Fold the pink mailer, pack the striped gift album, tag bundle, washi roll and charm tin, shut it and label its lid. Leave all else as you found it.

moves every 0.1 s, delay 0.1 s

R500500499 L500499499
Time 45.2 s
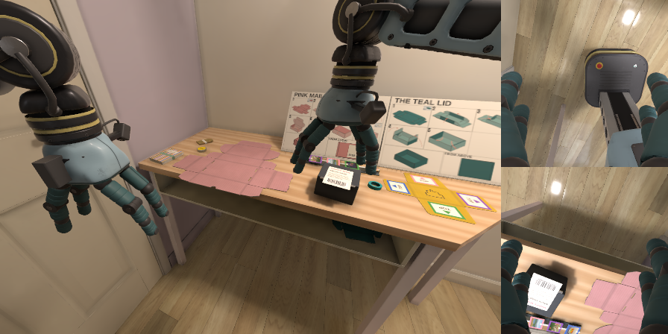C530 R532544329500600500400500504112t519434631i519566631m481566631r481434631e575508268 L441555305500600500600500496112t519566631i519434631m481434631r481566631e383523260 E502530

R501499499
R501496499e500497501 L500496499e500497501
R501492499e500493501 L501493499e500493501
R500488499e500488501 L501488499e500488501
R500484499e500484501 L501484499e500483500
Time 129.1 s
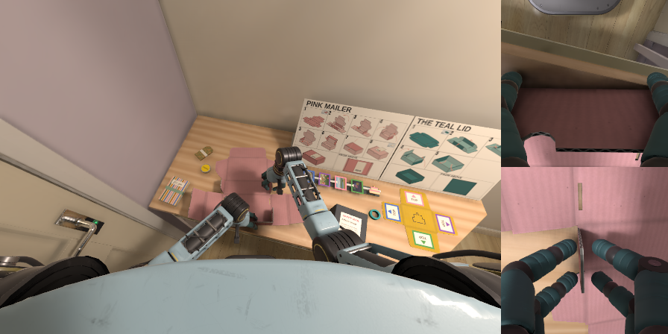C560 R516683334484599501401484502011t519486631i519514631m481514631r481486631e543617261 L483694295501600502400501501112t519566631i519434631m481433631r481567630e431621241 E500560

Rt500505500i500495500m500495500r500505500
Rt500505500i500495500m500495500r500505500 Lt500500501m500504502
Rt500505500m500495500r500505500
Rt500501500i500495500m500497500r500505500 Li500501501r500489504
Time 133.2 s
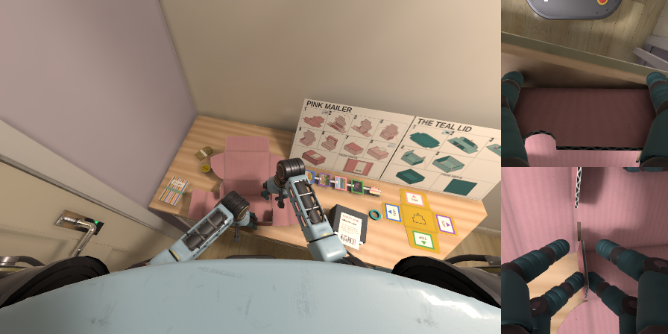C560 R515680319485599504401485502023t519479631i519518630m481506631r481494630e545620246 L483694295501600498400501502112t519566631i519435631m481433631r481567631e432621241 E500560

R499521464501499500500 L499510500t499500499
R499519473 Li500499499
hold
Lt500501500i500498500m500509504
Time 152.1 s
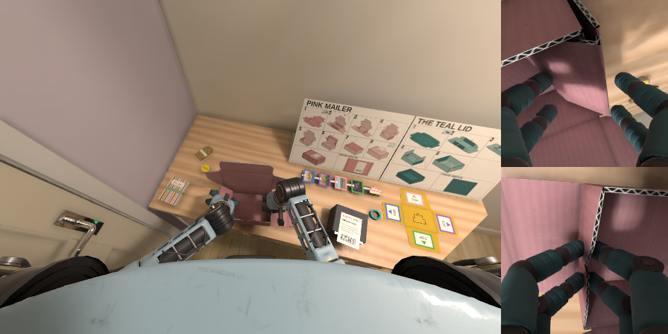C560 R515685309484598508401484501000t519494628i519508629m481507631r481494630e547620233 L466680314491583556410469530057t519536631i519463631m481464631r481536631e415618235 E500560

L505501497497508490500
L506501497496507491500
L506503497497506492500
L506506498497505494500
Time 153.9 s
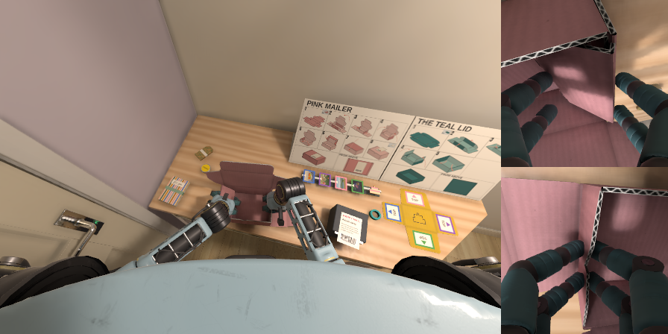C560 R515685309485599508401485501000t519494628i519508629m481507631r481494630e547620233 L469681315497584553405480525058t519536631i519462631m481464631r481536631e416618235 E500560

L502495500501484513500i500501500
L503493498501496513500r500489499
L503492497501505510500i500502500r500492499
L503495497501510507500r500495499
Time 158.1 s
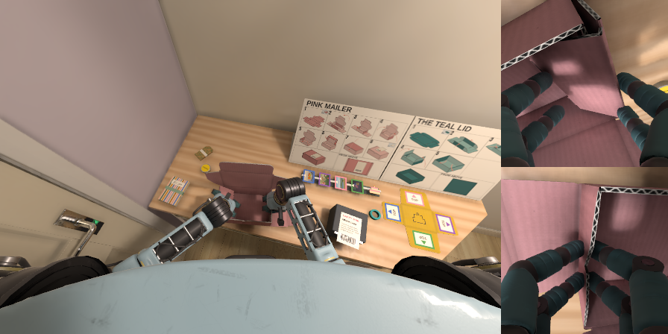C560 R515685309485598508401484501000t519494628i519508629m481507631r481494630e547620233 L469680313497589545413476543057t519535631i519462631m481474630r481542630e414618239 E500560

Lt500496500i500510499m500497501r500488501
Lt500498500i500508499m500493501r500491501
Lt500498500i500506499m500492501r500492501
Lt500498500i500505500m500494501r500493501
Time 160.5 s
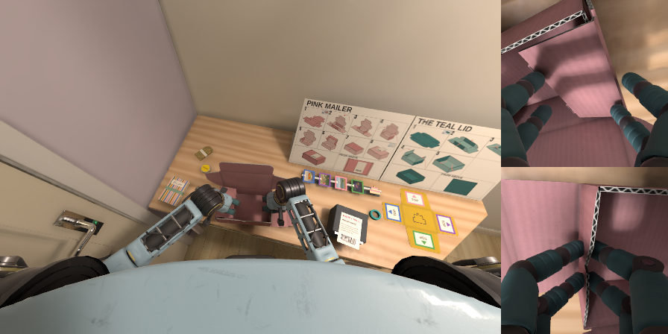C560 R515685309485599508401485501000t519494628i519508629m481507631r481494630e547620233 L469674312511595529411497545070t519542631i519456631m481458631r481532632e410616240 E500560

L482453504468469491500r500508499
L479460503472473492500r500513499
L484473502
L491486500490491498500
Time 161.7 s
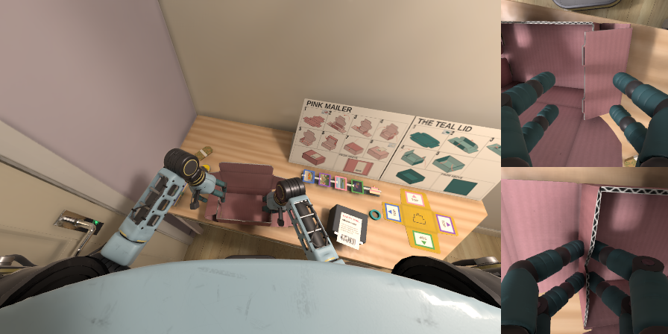C560 R515685309484598508401484501000t519494628i519508629m481507631r481494630e546620233 L459661312525597497404525508049t519532631i519467631m481467631r481533631e413617246 E500560

L453523503499499478500t500487497i500520495m500520495r500481495
L455528504499499478500t500496500i500506499m500506499r500494499e487495488
L462532503499499479500t500488498i500517496m500517496r500482496
L470535502499499480500t500504502i500493502m500493502r500507502
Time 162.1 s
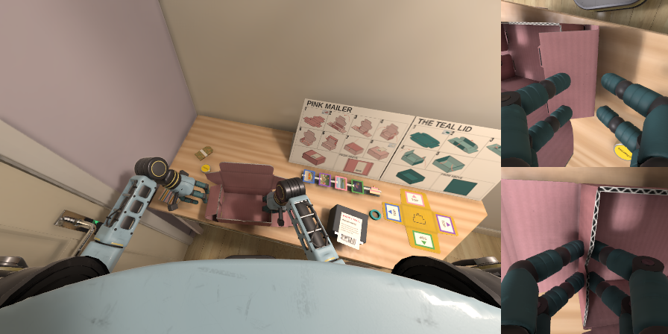C560 R515685309485599508401485501000t519494628i519508629m481507631r481494630e547620233 L446668313547588495412547507028t519523630i519479629m481480629r481520629e407615241 E500560

L483533501500499485500
L493529500500500491500
L503523499
L508519499
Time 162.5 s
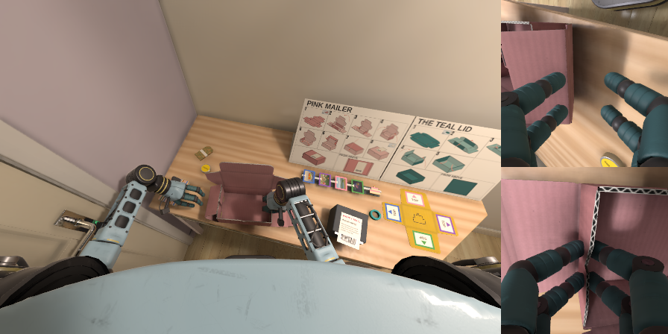C560 R515685309485599508401485501000t519494628i519508629m481507631r481494630e547620233 L441678313561579495421561506036t519526631i519474631m481474631r481526631e407615242 E500560

L510515498
L510512499
hold
L505503499
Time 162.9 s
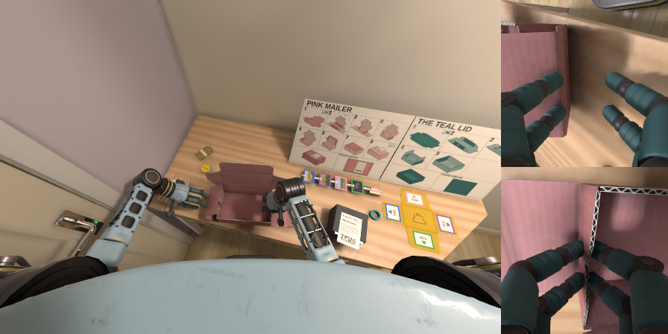C560 R515685309485599508401485501000t519494628i519508629m481507631r481494630e547620233 L443683313561579495421562506038t519527631i519473631m481473631r481527631e409616243 E500560

L510499499
L517494498
L523492498m500499501
L527492498
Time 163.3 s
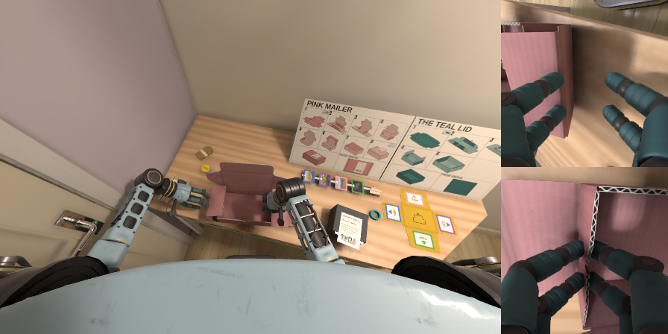C560 R515685309485599508401485501000t519494628i519508629m481507631r481494630e547620233 L446682313562579495422562506038t519527631i519473631m481474630r481527631e410616243 E500560

L527494498i500500501m500499501
L526497498
L520499498
L514500498
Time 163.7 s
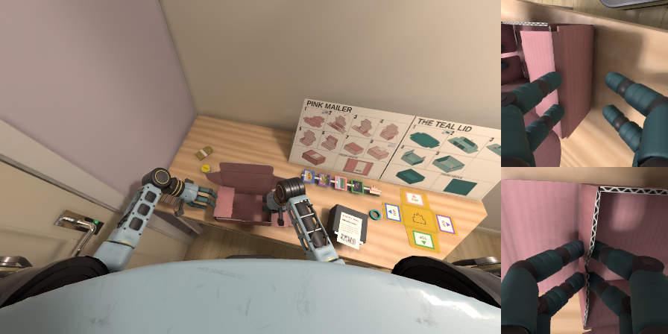C560 R515685309485599508401485501000t519494628i519508629m481507631r481494630e547620233 L453680313562579495422562506039t519527631i519471631m481471631r481527631e412617242 E500560

Li500502500m500502500
Li500503500
Lm500502500
hold
Lm500502500
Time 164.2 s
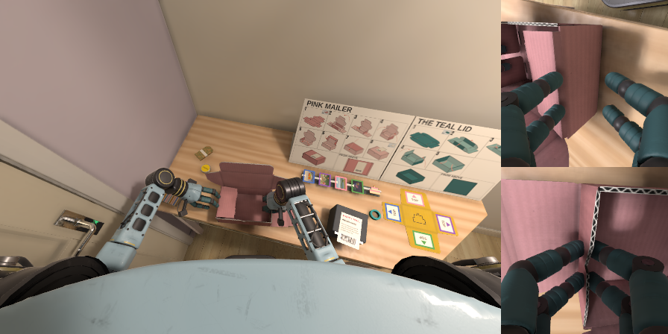C560 R515685309485599508401485501000t519494628i519508629m481507631r481494630e547620233 L455679312562579495422562506038t519527631i519473631m481473631r481527631e413617242 E500560

hold
L502502499
L504503499i500502499
L506505499
L508507499
L509509499
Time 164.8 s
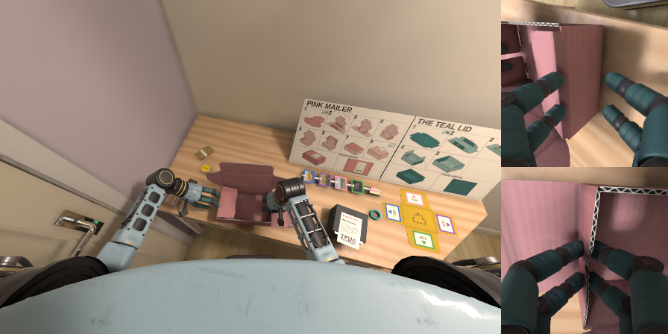C560 R515685309485599508401485501000t519494628i519508629m481507631r481494630e547620233 L456680313562578495422562506038t519527631i519473631m481473631r481527631e413617242 E500560

L510511499
L510512498
L510512498i500501501
L509511498
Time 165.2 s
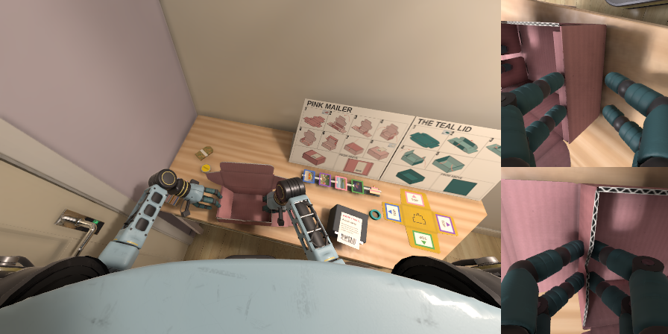C560 R515685309485599508401485501000t519494628i519508629m481507631r481494630e547620233 L458681313563578495422563506037t519527631i519473630m481473630r481527631e415618242 E500560

hold
Lm500501502
Li500501502
hold
Lm500501502
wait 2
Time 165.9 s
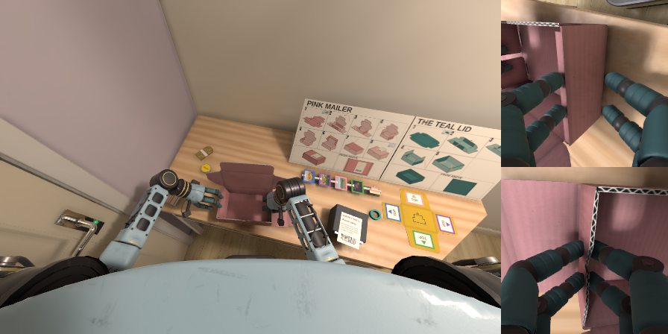C560 R515685309485599508401485501000t519494628i519508629m481507631r481494630e547620234 L458681313563577495423563506038t519527631i519473631m481473631r481527631e415618243 E500560

L503503499500500506500i500501502m500500502
L501497499500500511500
L502493499501500516500
L506491499501500519500m500500501e502501496
L513493498501500524500e508502500
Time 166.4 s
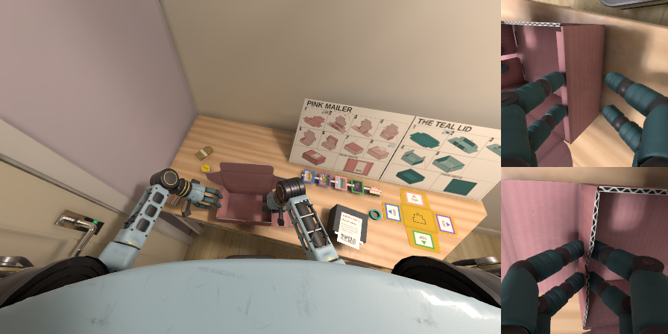C560 R515685309485599508401485501000t519494628i519508629m481507631r481494630e547620233 L458680312557582496418558507037t519527631i519474632m481474632r481527631e414617242 E500560

L521497497501500528500i500499500
L527501497502500533500i500497500m500497500
L527503498503499536500
L521508499504499533500i500498499m500498499
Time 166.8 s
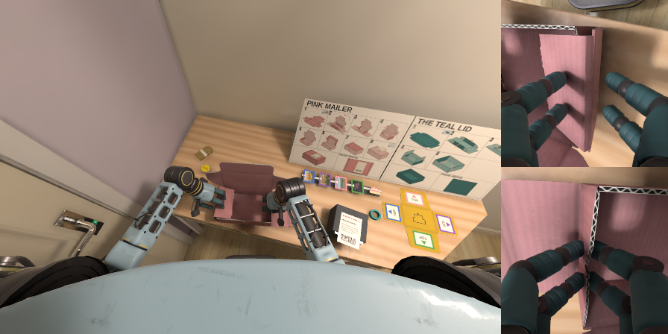C560 R515685309485599508401485501000t519494628i519508629m481507631r481494630e547620233 L462679311534594496406534507036t519527631i519475632m481474632r481527631e417618242 E500560

L514513500503500527500
L507517500502500517500m500499499
L503518500
L501514499
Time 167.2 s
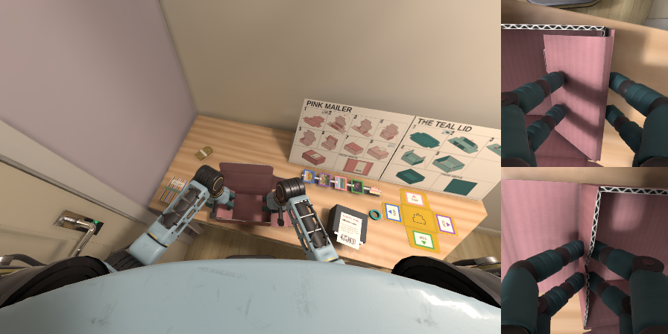C560 R515685309485599508401484501000t519494628i519508629m481507631r481494630e547620233 L466683311503600499400503507038t519527631i519473631m481473631r481527631e424619248 E500560

hold
Lt500500499
hold
hold
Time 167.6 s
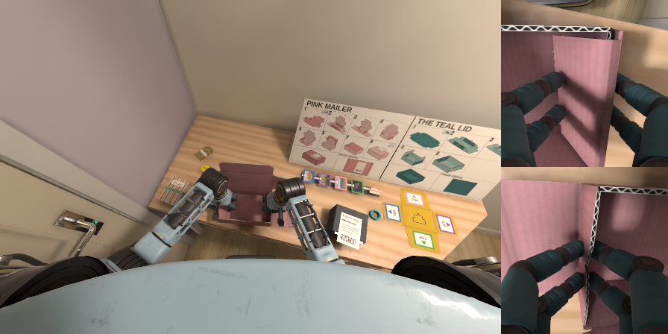C560 R515685309485599508401484501000t519494628i519508629m481507631r481494630e547620233 L466686311500600500400500507038t519527631i519473631m481473631r481527631e425619248 E500560

Lm500499501
Lt500500501
hold
L500502500t500496500i500505500m500505500r500495500
L499505500t500495500
L498508499t500499500i500505500m500501500r500499500
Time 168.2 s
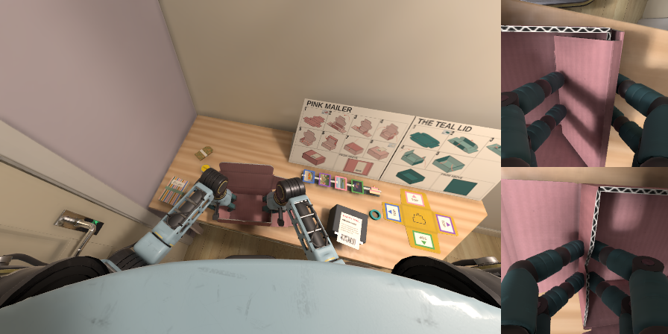C560 R515685309485599508401484501000t519494628i519508629m481507631r481494630e547620233 L466686311500600500400500507035t519526631i519475631m481475631r481526631e425619248 E500560

L497509499t500501500i500505500r500501500
L496509498t500499500i500501500m500501500r500499500
L495507498t500493499i500508498m500510498r500491498
L496505499
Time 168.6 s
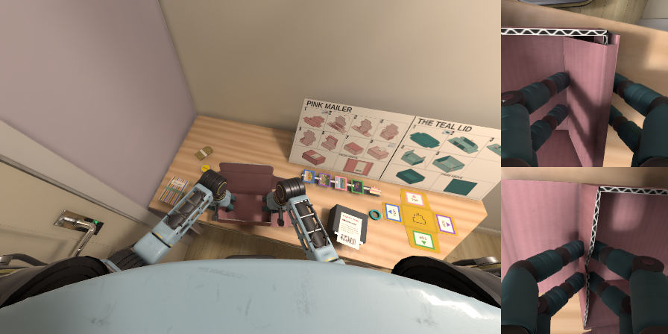C560 R515685309485599508401484501000t519494628i519508629m481507631r481494630e547620233 L465689311500600499400500507030t519525631i519479631m481476631r481525631e424619248 E500560

L496504499t500494498i500507498m500509497r500491498
L496502499t500494499i500508498m500508498r500492498
R501505498 L496501499t500495499i500508498m500508498r500492498
L497500499t500495499i500508498m500509498r500492498
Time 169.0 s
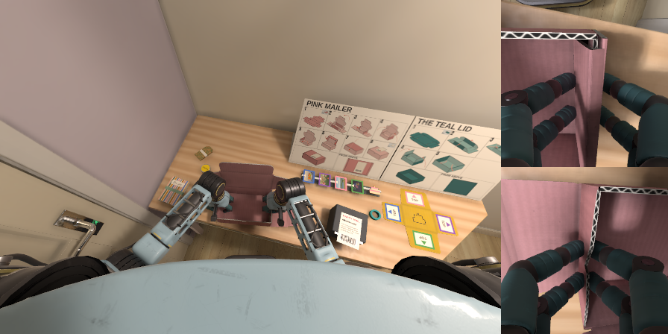C560 R515685309485599508401484501000t519494628i519508629m481507631r481494630e547620233 L463690311500600500400500507015t519516629i519486629m481485629r481515629e424619248 E500560

Lt500494499i500509497m500509497r500491498
Lt500494499i500510497m500510497r500491498
L500500499t500494498i500510496m500510496r500490497
L500502499t500494498i500511496m500511496r500489496
L500504499t500494497i500512494m500512494r500488494
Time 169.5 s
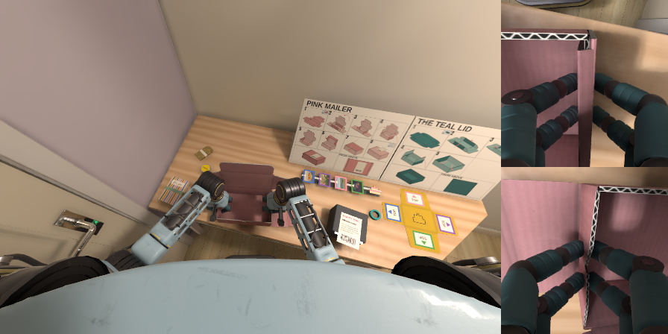C560 R515685309485598508401484501000t519494628i519508629m481507631r481494630e547620233 L463690311500600500400500507005t519512629i519490629m481490629r481511629e423619247 E500560

L500506500t500493497i500514494m500514494r500487494
L500507500i500515493m500515493r500486494
L500507500t500492497i500515492m500516492r500485493
L500507500t500491496i500516491r500484492
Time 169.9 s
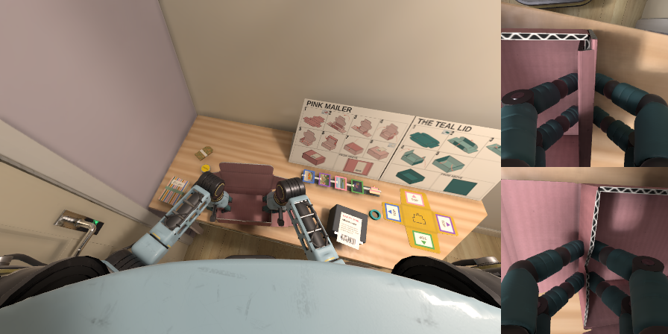C560 R515685309485598508401484500000t519494628i519508629m481507631r481494630e547620233 L463691311500600500400500507004t519511629i519491629m481491629r481511628e423619248 E500560

Li500517491m500517491r500482492
Lt500490496i500518491m500518491r500482491
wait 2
L500507499500500504500
L501508499500500508500
L501509499500500511500
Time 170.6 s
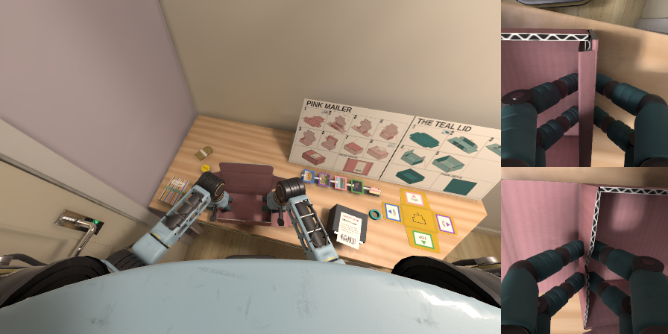C560 R515685309485598508401484500000t519494628i519508629m481507631r481494630e547620233 L463691311500600500400500507004t519511628i519491628m481491628r481511628e424619248 E500560

L501510499500500512500
L501510500501500511500
L500511500500500509500
L500512500500500506500
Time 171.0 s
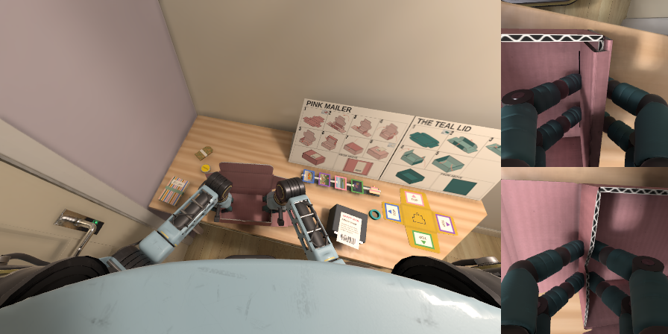C560 R515685309484598508401484500000t519494628i519508629m481507631r481494630e546620234 L463691312488599501401488507003t519512629i519492628m481492628r481511628e426619251 E500560

hold
hold
hold
hold
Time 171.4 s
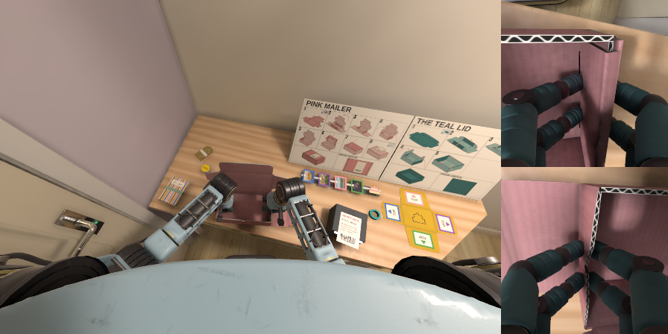C560 R515685310484598508401484500000t519494628i519508629m481507631r481494630e546620234 L463691312483599502402483507003t519512629i519493627m481493627r481512628e428619252 E500560

L499513499499500504500t500490496i500513494m500513494r500483493
L499514499500500508500t500491497i500511495m500511495r500485494
L500515499500500510500t500492497i500510496m500510496r500486495
L499515500500500510500t500492497i500509497m500509497r500486495
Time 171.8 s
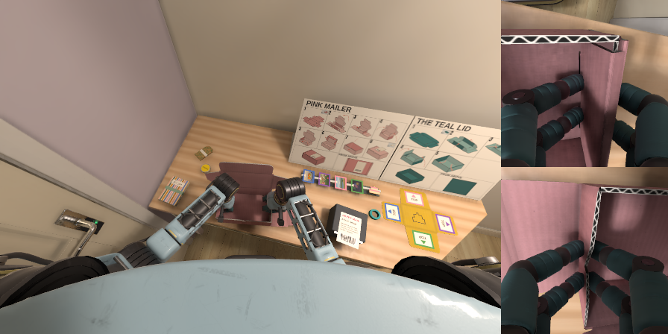C560 R515685310484598508401484500000t519494628i519508629m481507631r481494630e546620234 L463691312478598502403478507004t519513629i519494627m481493627r481513629e429619253 E500560

Li500507497m500508497r500486495
L498514500499500504500t500492497i500506498m500507498r500486495
Lm500506498r500486495
Lt500492498i500505499
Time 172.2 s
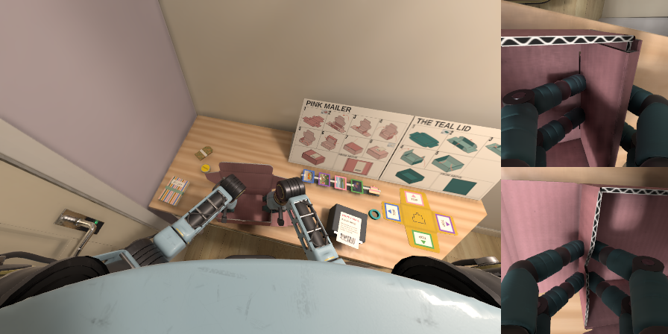C560 R515685310484598508401484500000t519494628i519508629m481507631r481494630e546620234 L463692312471596502405471506004t519515629i519495626m481494626r481514629e432619255 E500560

hold
Lm500505499r500486496
hold
hold
R499500498497503500500t500506497i500497499m500479488r500520489 L497512500499500498500t500488496i500509497m500509497r500482493
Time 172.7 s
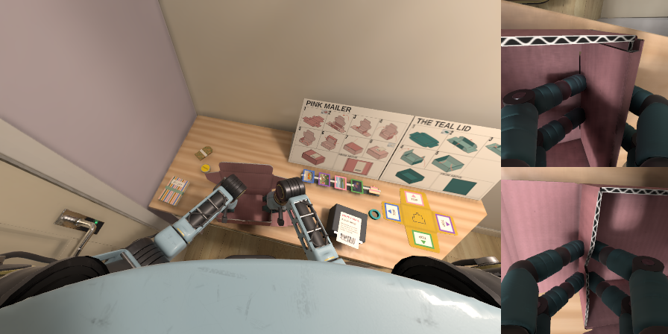C560 R515685310484598508401484500000t519494628i519508629m481507631r481494630e546620234 L463692312470595502405470506004t519515629i519495626m481495626r481515629e432619255 E500560

R499496498497506500500t500499500i500499500m500501500r500501500 L496511500499500497500i500510496m500510496r500481492
R502494498t500498500i500502500m500502500r500498500 L496510500499500496500
R505493498t500496500i500503499m500503499r500497499 L496509500499501494500
R510492498m500501499r500497499 L496509500499501493500
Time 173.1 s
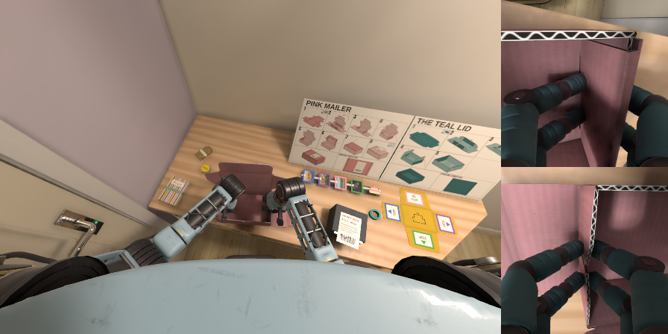C560 R515684309485599507401484505001t519492628i519509630m481509631r481493631e545620233 L463692311472596502404472506004t519515629i519495626m481495626r481515629e431619254 E500560

R513489499 L496508500499500493500
R516480500t500501500i500499500r500499500 L496508500499500493500
R521472500i500499500 L496508500499500494500
R540470500497500497500e514500498 L496508500499500495500
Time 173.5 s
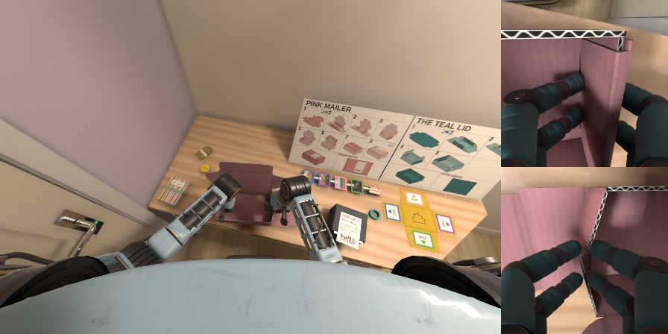C560 R518680308485599507401484506006t519490628i519512629m481511631r481490630e547620232 L463691312478598502403478507004t519514629i519494627m481494627r481514629e429619253 E500560

R560474499494500495500t500498501i500502501m500504500r500496501e521501503
R573487499494501495500t500496502e527500503
R575502500t500495502i500503501r500496501e531499501
R570518501t500496502i500503502r500497501e530498500
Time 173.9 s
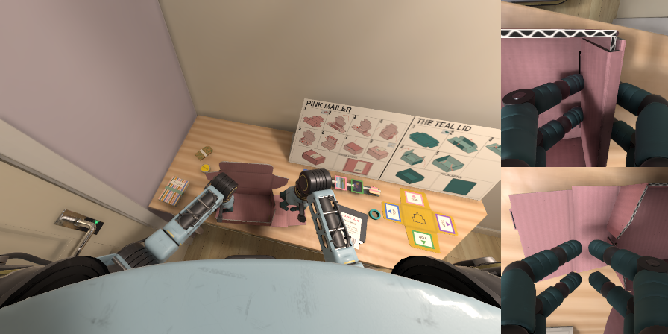C560 R534672308488599503401487507006t519489629i519512630m481513630r481488630e553620231 L463691312482598501402482507004t519513629i519494627m481493627r481513628e428619252 E500560

R562530501i500502501e526498500
R546537501e518498502
R531539501e511499503
R516534500500500499500
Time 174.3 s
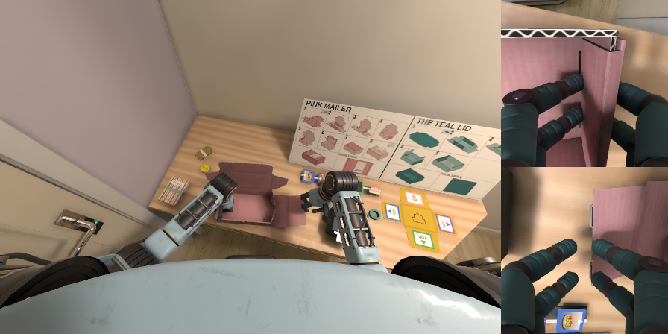C560 R554679308489599501401488507013t519486631i519514631m481514631r481486631e561620232 L463691312482598501402482507004t519513629i519494627m481493627r481513628e428619252 E500560

R507526500
R501516500
hold
hold
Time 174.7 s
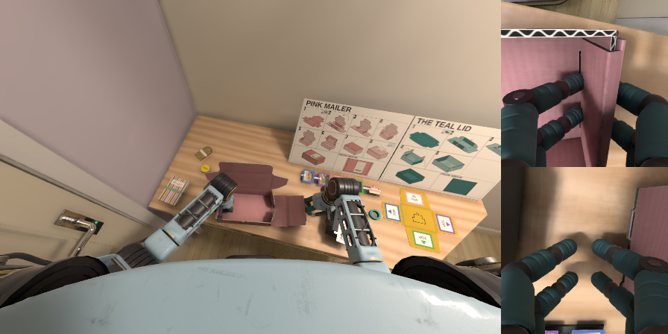C560 R558688308489599501401489507013t519485631i519514631m481514631r481485631e562620233 L463691311482598501402482507004t519513629i519494627m481493627r481513628e428619252 E500560

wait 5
R498501501
hold
hold
hold
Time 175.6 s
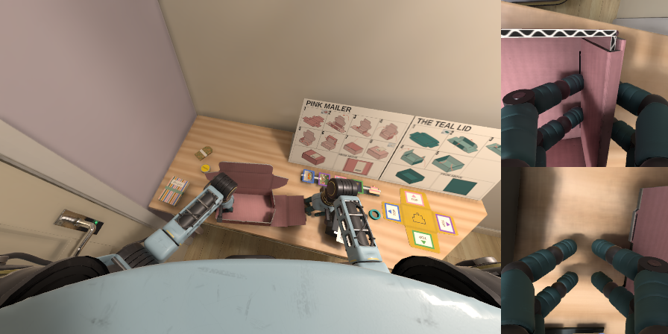C560 R558689308489599501401489507013t519485631i519514631m481514631r481485631e562620233 L463691311482598501402482507004t519513629i519494627m481493627r481513628e428619252 E500560

R495500500500500502500t500494500i500507500m500507500r500494500
R491498500500500504500t500482500i500518500m500518501r500482500
R486492501500500507500t500478500i500523500m500526500r500477500
R482485501500500510500i500520500m500530500r500482500
R478479501501500512500i500517500m500528499
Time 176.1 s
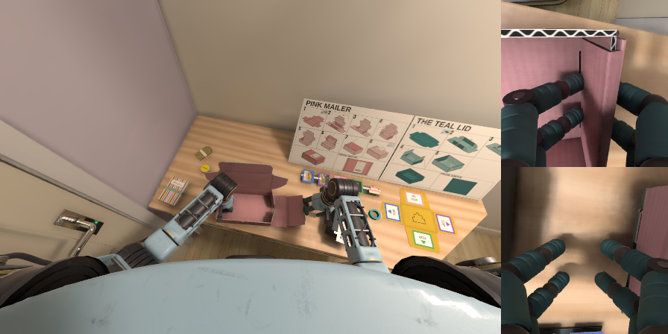C560 R556688308486599502401486508038t519471631i519525631m481522630r481472632e561620232 L462691312482598501402482507004t519513629i519494627m481493627r481513628e427619252 E500560

R477474500501500514500m500522499
R474472500501500513500i500502500m500515499
R471472500501500512500i500498500
R468474501m500502500e486501498
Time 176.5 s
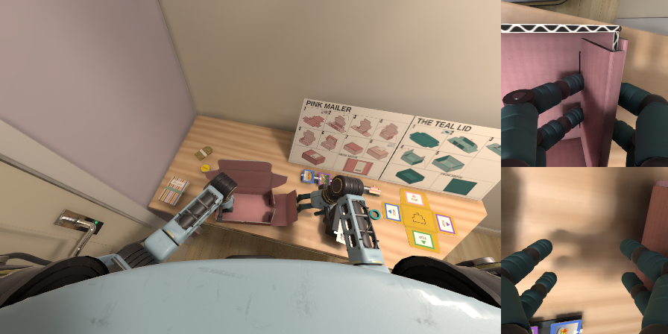C560 R550681308473596503404472508062t519463631i519541631m481548630r481463631e561620231 L463691312482598501402482507004t519513629i519494627m481493627r481513628e428619252 E500560

R466477501m500498500
R463480501499499500500m500495501
R461483501499499497500m500496501
R461486501499499495500m500498501 L499509499
